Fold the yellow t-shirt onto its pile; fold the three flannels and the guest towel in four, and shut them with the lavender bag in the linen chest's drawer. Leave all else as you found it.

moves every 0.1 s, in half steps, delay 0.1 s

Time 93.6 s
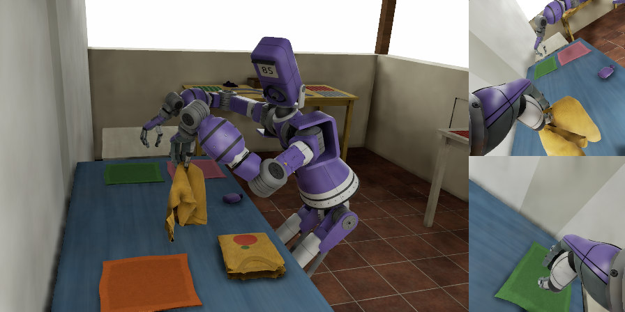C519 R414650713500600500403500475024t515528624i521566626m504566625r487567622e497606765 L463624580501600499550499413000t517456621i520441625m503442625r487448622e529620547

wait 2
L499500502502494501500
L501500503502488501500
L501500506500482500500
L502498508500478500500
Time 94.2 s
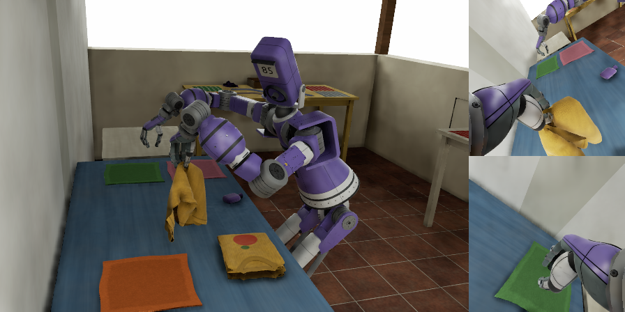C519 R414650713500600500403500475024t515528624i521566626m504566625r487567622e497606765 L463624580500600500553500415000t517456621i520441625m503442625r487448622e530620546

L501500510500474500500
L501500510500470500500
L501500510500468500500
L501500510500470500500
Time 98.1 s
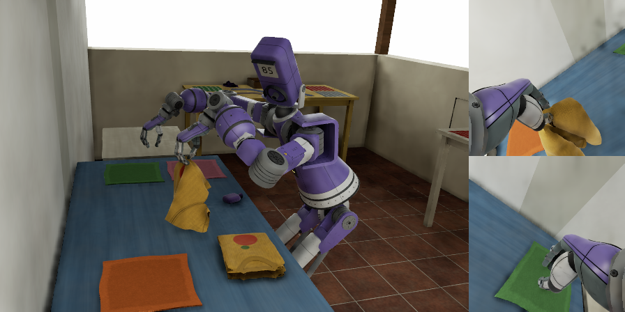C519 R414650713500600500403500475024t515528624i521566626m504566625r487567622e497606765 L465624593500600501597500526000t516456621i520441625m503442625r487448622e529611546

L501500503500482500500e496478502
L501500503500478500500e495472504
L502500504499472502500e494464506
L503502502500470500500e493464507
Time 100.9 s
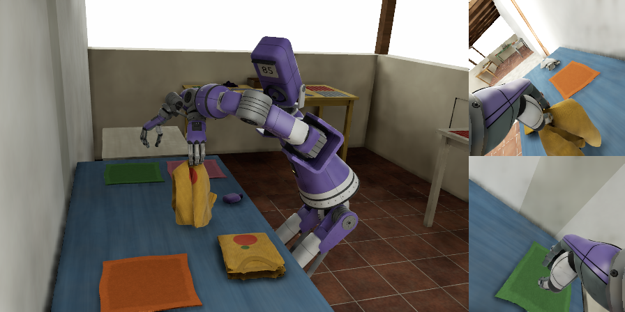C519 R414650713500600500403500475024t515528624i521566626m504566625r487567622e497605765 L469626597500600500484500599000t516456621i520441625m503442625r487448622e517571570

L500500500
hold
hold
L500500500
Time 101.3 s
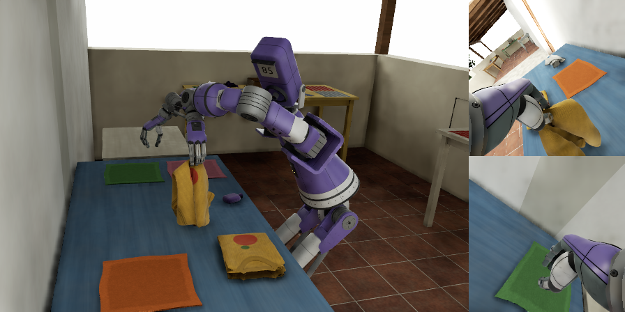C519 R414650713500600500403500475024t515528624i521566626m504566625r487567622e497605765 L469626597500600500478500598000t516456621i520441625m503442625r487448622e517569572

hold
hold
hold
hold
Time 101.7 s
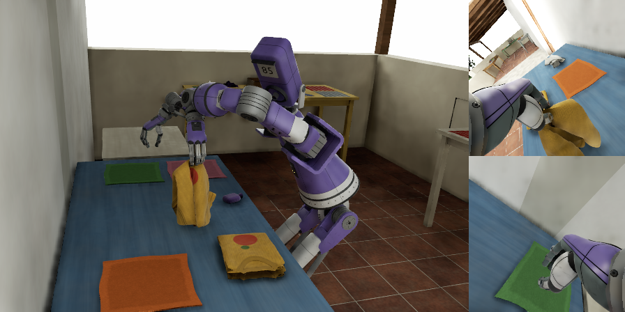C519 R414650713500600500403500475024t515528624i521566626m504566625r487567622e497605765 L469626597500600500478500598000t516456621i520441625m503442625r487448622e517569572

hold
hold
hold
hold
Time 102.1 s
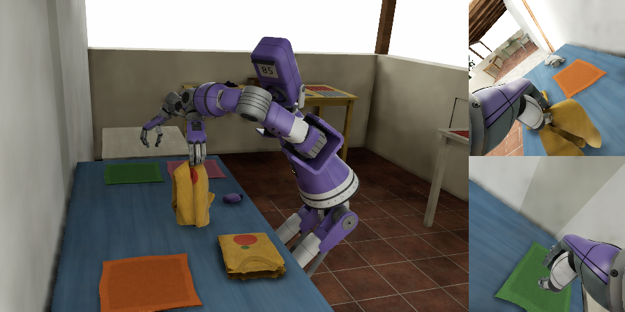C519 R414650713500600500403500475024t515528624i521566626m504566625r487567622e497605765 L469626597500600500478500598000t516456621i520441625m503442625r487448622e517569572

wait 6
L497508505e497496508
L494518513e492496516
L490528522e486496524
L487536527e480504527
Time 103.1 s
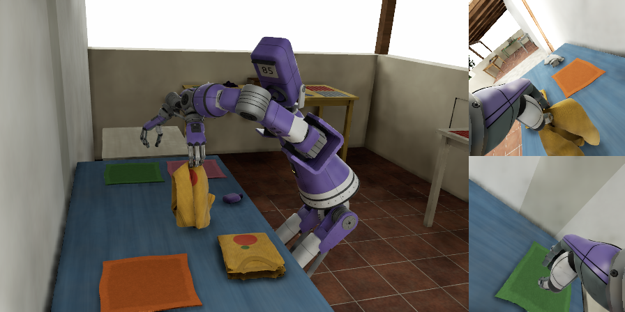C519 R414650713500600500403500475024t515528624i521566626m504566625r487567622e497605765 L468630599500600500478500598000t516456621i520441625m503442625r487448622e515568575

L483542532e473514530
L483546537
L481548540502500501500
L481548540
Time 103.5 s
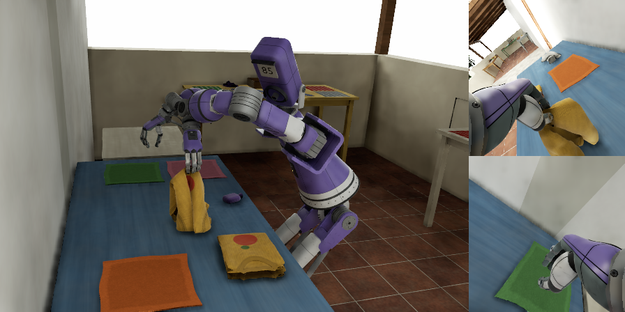C519 R414650713500600500403500475024t515528624i521566626m504566625r487567622e497605765 L465638606500600500478500598000t516456621i520441625m503442625r487448622e511571580

L482548541
L482546541
L481546540
L480546542
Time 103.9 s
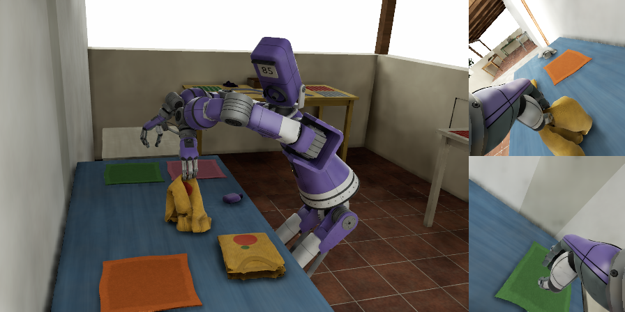C519 R414650713500600500403500475024t515528624i521566626m504566625r487567622e497605765 L460649616500600500478500598000t516456621i520441625m503442625r487448622e503579589

L481544543
L484544542e478528543
L486544543e478534543
L486544546e480550534
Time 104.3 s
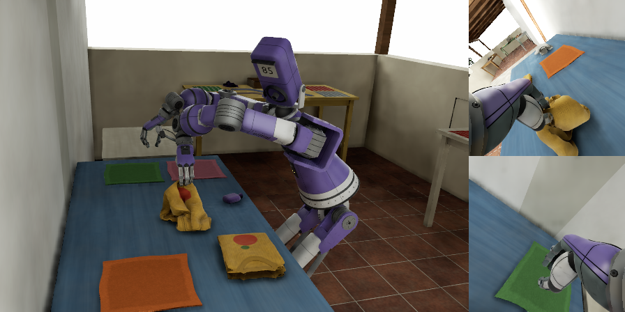C519 R414650713500600500403500475024t515528624i521566626m504566625r487567622e497605765 L457658623500600500478500598000t516456621i520441625m503442625r487448622e499584596

L485544548e480564530
Re500498500 L485542548e481572533
L487542549e485572538
L488542547e489572538
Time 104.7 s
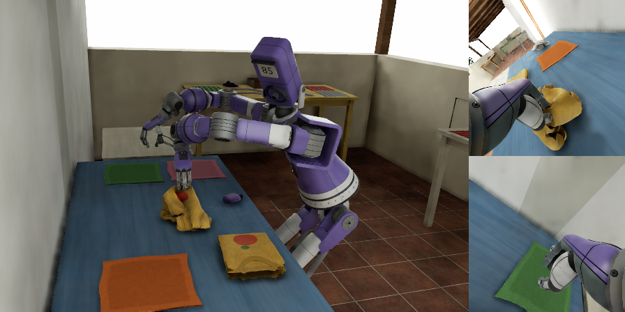C519 R414650713500600500403500475024t515528624i521566626m504566625r487567622e497605765 L454668635500600500478500598000t516456621i520441625m503442625r487448622e494601606

L487542549e495566544
L488544547e498564549
L488538543e503554545
L490538537e506548545
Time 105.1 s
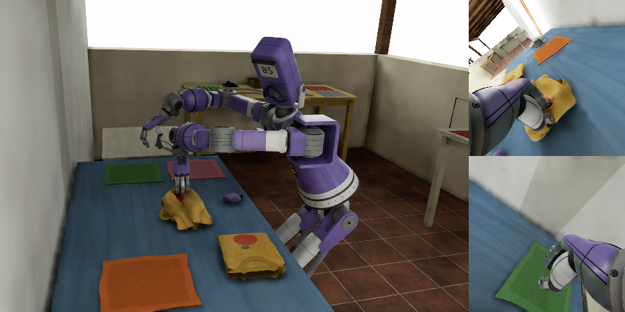C519 R414650713500600500403500475024t515528624i521566626m504566625r487567622e497605765 L451677645500600500478500598000t516456621i520441625m503442625r487448622e494614616

L492530526e506534535
L495522518e505522525
L498514511
hold
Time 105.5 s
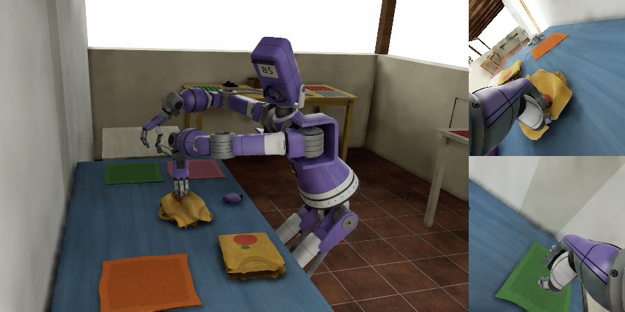C519 R414650713500600500403500475024t515528624i521566626m504566625r487567622e497605765 L450682649500600500478500598000t516456621i520441625m503442625r487448622e495619622

L500500500
hold
hold
hold
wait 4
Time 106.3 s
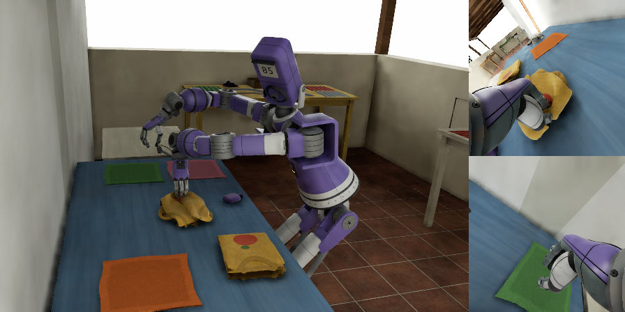C519 R414650713500600500403500475024t515528624i521566626m504566625r487567622e497605765 L450682649500600500478500598000t516456621i521441625m503442625r487448622e495619622

hold
Lt502483493i500516494m501508497
Lt500493497i500509496m501504498r500496500
Lt499506502i500501499m501499500r500492500
Lt498512503i500497500m500496500r500491500
Lt498512503
Lt499509502
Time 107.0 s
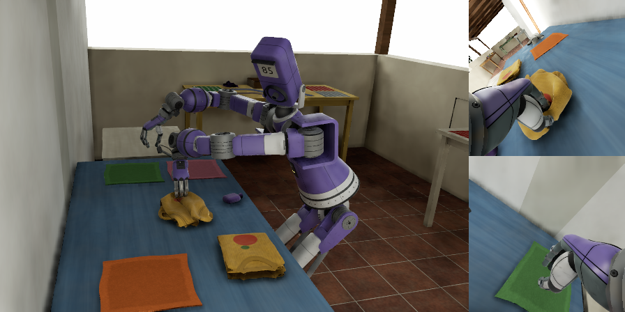C519 R414650713500600500403500475024t515528624i521566626m504566625r487567622e497605765 L450682649500600500478500598012t515466624i521439625m504439625r487439622e495619622

Lt500503500i500499500
hold
Lt500501500i500498500m500498500r500498500
hold
Lt500504500i500495500m500496500r500495500
Lm500496500
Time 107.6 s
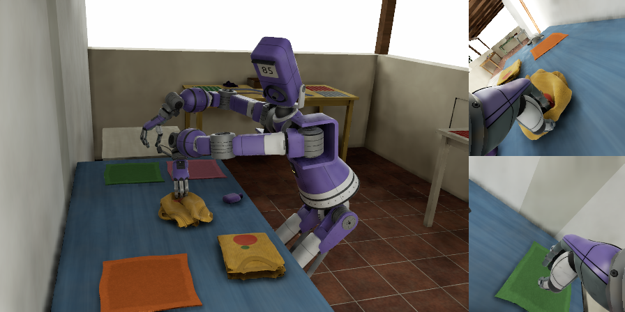C519 R414650713500600500403500475024t515528624i521566626m504566625r487567622e497605765 L450682649500600500478500598018t515470625i521437625m504436625r487436622e495619622

L501498498t500503500
L501498498498498499500t500504500i500496500m500496500r500496500
L501498498t500504500
L501498498500500500500t500505500i500495500m500495500r500495500
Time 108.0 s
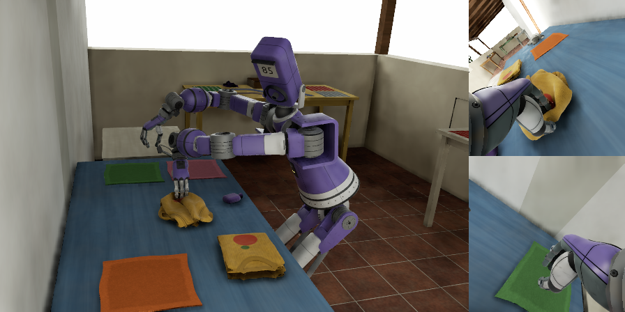C519 R414650713500600500403500475024t515528624i521566626m504566625r487567622e497605765 L450681649500600500477500597027t515474625i521432625m504432625r487431622e495619622

L501496498
L499496497
L502482494500502500500
L503454488500506500500
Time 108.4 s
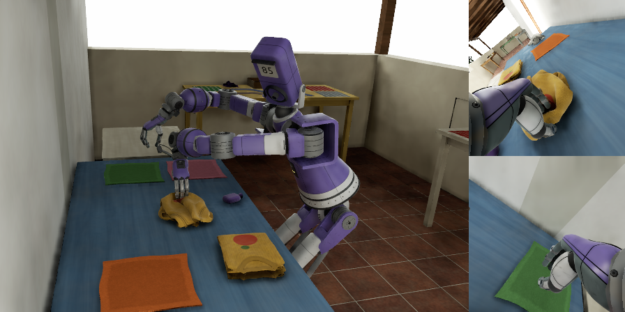C519 R414650713500600500403500475024t515528624i521566626m504566625r487567622e497605765 L450680648500600500478500597035t515478625i521428625m504428625r487428622e494618620

L504428479500512500500e492440461
L507414471500516500500e495420453
L509420468500520500500e500430445
L509450468501522498500e503456449
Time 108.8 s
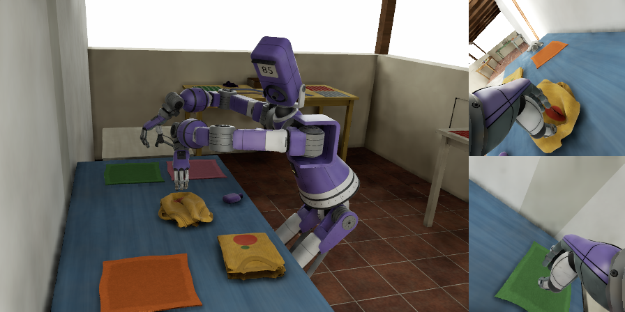C519 R414650713500600500403500475024t515528624i521566626m504566625r487567622e497604765 L451665643499600500487500599035t515478625i521428625m504428625r487427622e494604610

L509472468499522497500e506472451
L507480468498524499500e508470455
L507484468500526500500e510462456
L508488467500528500500e514456457
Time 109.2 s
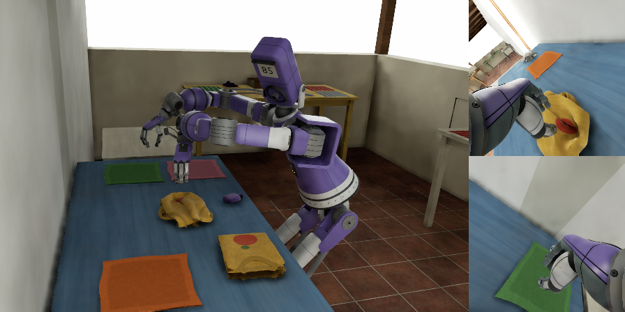C519 R414650713500600500403500475024t515528624i521566626m504566625r487567622e497605765 L453659636500600500505500600036t515478625i521428625m504428625r487427622e495597600

L509488465500532500500e518452454
L508490467501532498500e520458456
L507488464501534498500
L505490463498536499500
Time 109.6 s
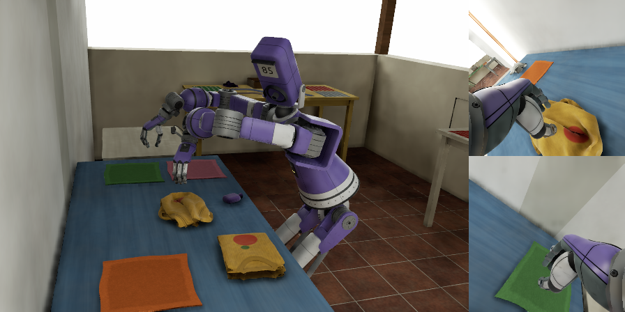C519 R414650713500600500403500475024t515528624i521566626m504566625r487567622e497605765 L455656630500600500524500597036t515478625i521428625m504428625r487427622e498590593

L507492464500536500500
L506494466500536500500
L506494466500536500500
L505496467500536500500
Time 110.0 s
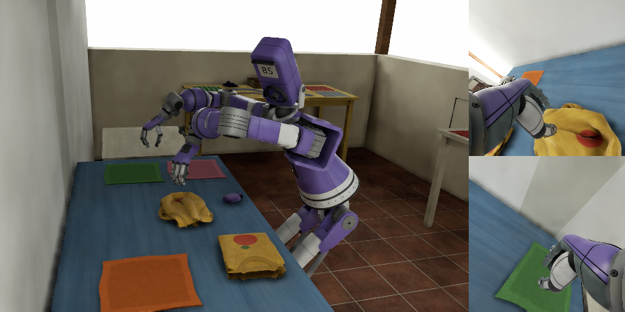C519 R414650713500600500403500475024t515528624i521566626m504566625r487567622e497605765 L456655622500600500552500585036t515478625i521428625m504428625r487427622e505587578

L505496467500536500500
L504496469500536500500
L504496472500536500500
L503498473500534500500
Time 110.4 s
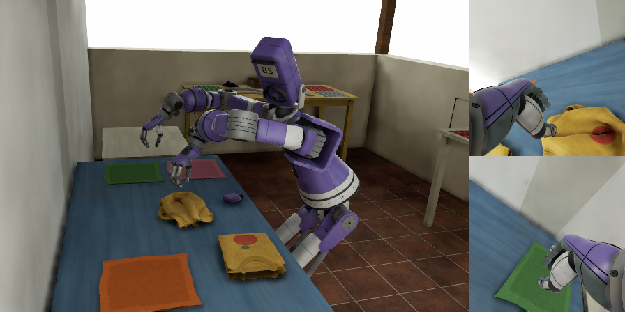C519 R414650713500600500403500475024t515528624i521566626m504566625r487567622e497605765 L457654615500600500573500569036t515478625i521428625m504428625r487427622e511586567

L503500473500534500500
L502502475500532500500
L503502478500532500500
L503500478500532500500
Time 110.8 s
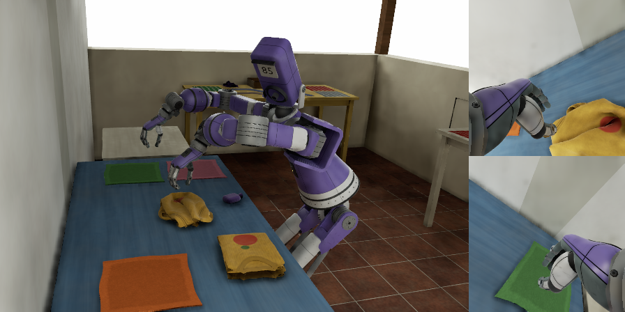C519 R414650713500600500403500475024t515528624i521566626m504566625r487567622e497605765 L457654610500600500586501551036t515478625i521428625m504428625r487427622e517587560

L501500477501532498500
L501502477500534500500
L502504479500534500500e538504468
L502504479500532500500
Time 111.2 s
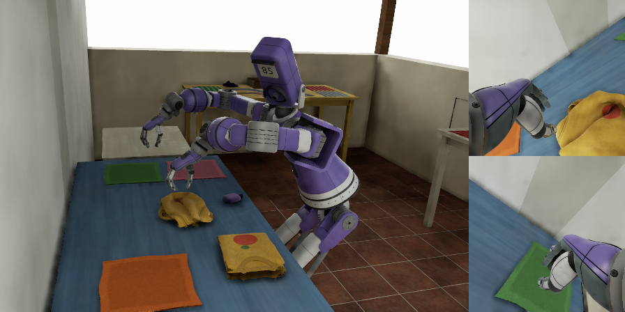C519 R414650713500600500403500475024t515528624i521566626m504566625r487567622e497605765 L458654605500600500597500525036t515478625i521428625m504428625r487427622e527590550

L499502480500532500500
L499504480500532500500
L501504481500532500500
L501506481501532498500
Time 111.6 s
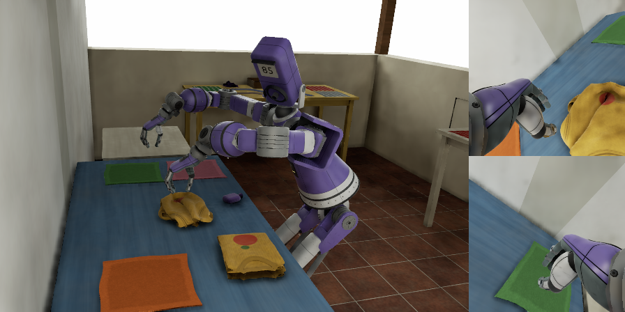C519 R414650713500600500403500475024t515528624i521566626m504566625r487567622e497605765 L458655601500600499600500502036t515478625i521428625m504428625r487427622e533592546

L501506481500534500500
L499506483500534500500
L498508484500534500500
L497508483500532500500e511502495
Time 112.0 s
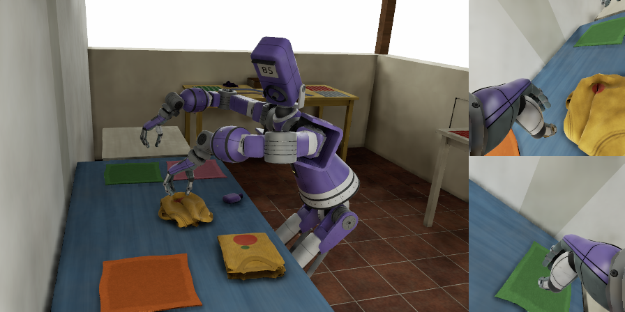C519 R414650713500600500403500475024t515528624i521566626m504566625r487567622e497605765 L458656598500600499598500480036t515478625i521428625m504428625r487427622e537594543

L497508486500532500500
L498508489500530500500
L497508491500524500500
L498506492500518500500
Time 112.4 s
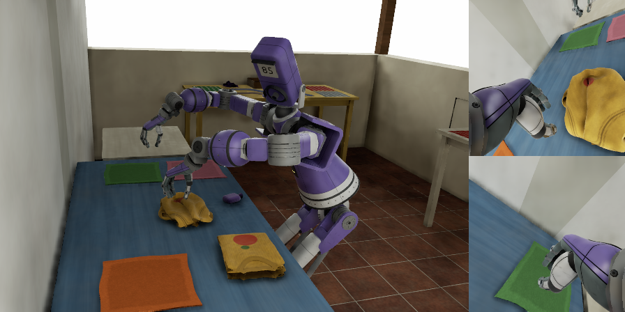C519 R414650713500600500403500475024t515528624i521566626m504566625r487567622e497605765 L457658594500600500590500457036t515478625i521428625m504428625r487427622e539596542

L501504496500512500500
hold
L500500500
hold
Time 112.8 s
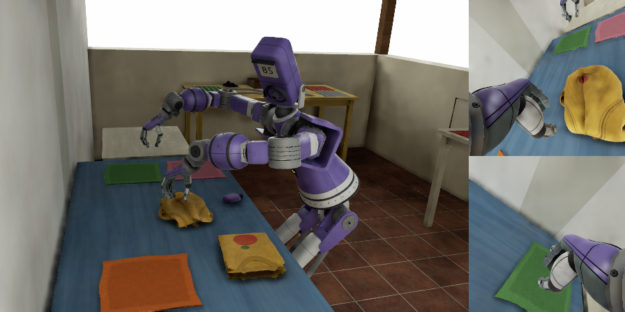C519 R414650713500600500403500475024t515528624i521566626m504566625r487567622e497605765 L457658594500600500587500450036t515478625i521428625m504428625r487427622e539597541

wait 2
R502500494496500499500
R504500483489502498500
R509498472482504495500
R512494460474506492500
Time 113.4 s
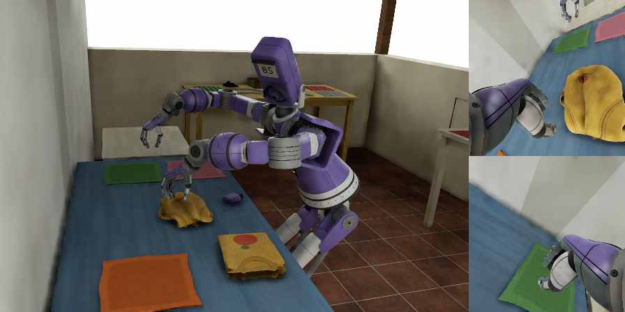C519 R415650709502600493403500476024t515528624i521566626m504566625r487567622e497605765 L457658594500600500587500450036t515478625i521428625m504428625r487427622e539597541

R515490448466508487500
R520486434458510484500
R521478425451512480500
R525470418443514474500
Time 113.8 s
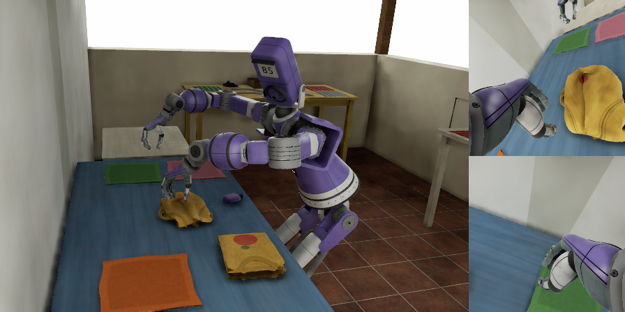C519 R418647697509595469402504482024t515528624i521566626m504566625r487567622e497606764 L457658594500600500587500450036t515478625i521428625m504428625r487427622e539597541

R528460415436518470500
R529448413432520462500
R527436417429522455500e497500498
R522424421424524447500
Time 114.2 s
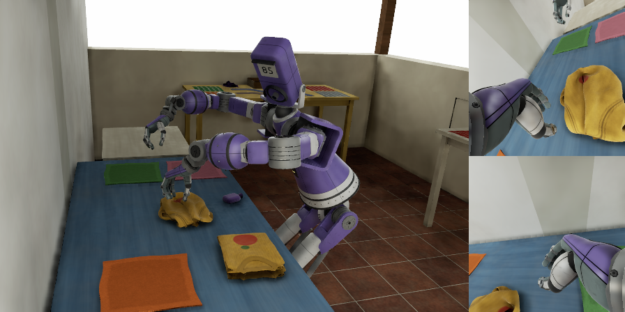C519 R425635675523560424404525490024t515528624i521566626m504566625r487567622e495607763 L457658594500600500587500450036t515478625i521428625m504428625r487427622e539597541

R516412429422526441500
R511408440419526434500
R502404453417526426500e494510494
R492406468418524417500e494508494
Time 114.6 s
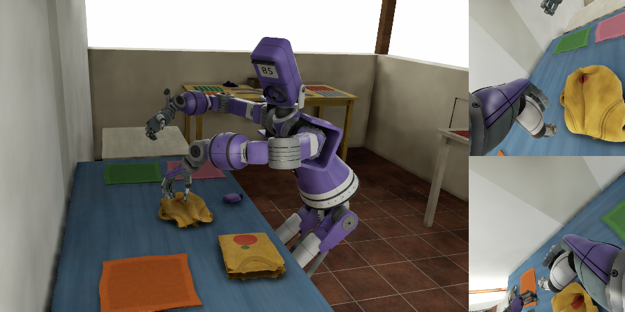C519 R427613661519495402422560482024t515528624i521566626m504566625r487567622e494609762 L457658594500600500587500450036t515478625i521428625m504428625r487427622e539596541

R481412482419522412500e493508493
R470424494417522404500e495510497 L500504500
R462436506421520402500
R457454514423516396500
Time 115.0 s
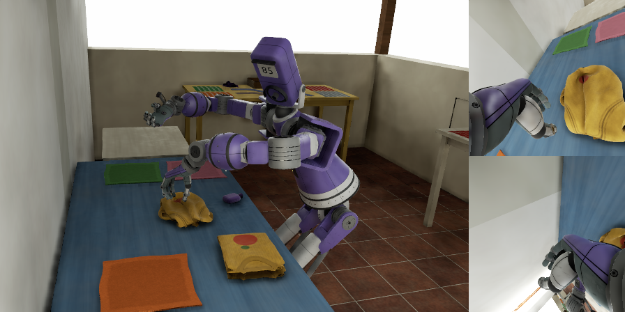C519 R420594661480440422466578448024t515528624i521566626m504566625r487567622e493611761 L457659594500600500587500450036t515478625i521428625m504428625r487427622e539597541

R453472519424512394500
R453496519425510392500
R456516519427508389500
R464534514432506390500
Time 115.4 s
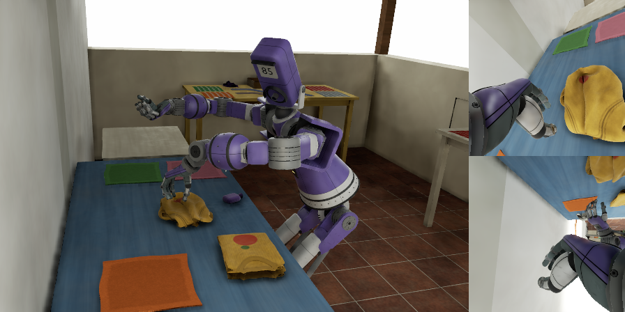C519 R408592666426445461513546412024t515528624i521566626m504566625r487567622e492614760 L457659594500600500587500450036t515478625i521428625m504428625r487427622e539597541

R476546508435504392500
R487554501440504395500
R497558493444502400500e496514492
R509562487447502400500
